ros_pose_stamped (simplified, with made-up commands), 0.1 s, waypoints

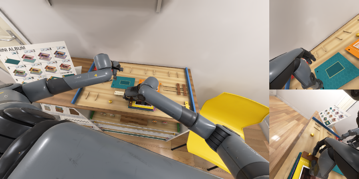R 417 149 37, 1 0 -100, 1 100 0, 6, tips 17 29 108, 25 59 109, 6 45 63, -14 42 57. L 541 298 115, 0 0 -100, -98 -20 0, 67, tips 17 -5 124, 27 -88 125, 6 -89 125, -16 -89 121. Base. Head 19 56. Camera 117 23 645, 53 18 -83, 32 -95 0
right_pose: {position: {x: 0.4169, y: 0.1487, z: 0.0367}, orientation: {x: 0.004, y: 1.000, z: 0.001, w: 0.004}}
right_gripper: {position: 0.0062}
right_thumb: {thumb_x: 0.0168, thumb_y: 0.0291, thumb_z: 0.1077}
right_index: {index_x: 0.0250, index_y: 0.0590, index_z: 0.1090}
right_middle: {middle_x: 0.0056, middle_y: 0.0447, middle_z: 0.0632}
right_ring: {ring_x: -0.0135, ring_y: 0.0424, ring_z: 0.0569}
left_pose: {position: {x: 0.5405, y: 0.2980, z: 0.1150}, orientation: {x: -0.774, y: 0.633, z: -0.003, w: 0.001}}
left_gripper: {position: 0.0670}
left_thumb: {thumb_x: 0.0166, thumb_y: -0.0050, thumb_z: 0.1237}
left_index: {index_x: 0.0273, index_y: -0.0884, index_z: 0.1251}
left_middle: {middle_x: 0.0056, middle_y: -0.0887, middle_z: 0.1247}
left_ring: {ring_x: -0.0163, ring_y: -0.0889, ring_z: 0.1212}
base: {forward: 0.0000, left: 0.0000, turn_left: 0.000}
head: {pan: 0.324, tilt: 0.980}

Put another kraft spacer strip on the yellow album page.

right_pose: {position: {x: 0.4168, y: 0.1487, z: 0.0348}, orientation: {x: 0.004, y: 1.000, z: 0.001, w: 0.004}}
right_gripper: {position: 0.0000}
right_thumb: {thumb_x: 0.0179, thumb_y: 0.0366, thumb_z: 0.1048}
right_index: {index_x: 0.0240, index_y: 0.0512, index_z: 0.1049}
right_middle: {middle_x: 0.0056, middle_y: 0.0447, middle_z: 0.0631}
right_ring: {ring_x: -0.0133, ring_y: 0.0416, ring_z: 0.0576}
left_pose: {position: {x: 0.5402, y: 0.2970, z: 0.1150}, orientation: {x: -0.771, y: 0.636, z: -0.007, w: 0.003}}
left_gripper: {position: 0.0682}
left_thumb: {thumb_x: 0.0165, thumb_y: -0.0053, thumb_z: 0.1237}
left_index: {index_x: 0.0279, index_y: -0.0886, index_z: 0.1251}
left_middle: {middle_x: 0.0056, middle_y: -0.0880, middle_z: 0.1246}
left_ring: {ring_x: -0.0166, ring_y: -0.0891, ring_z: 0.1212}
head: {pan: 0.327, tilt: 0.979}
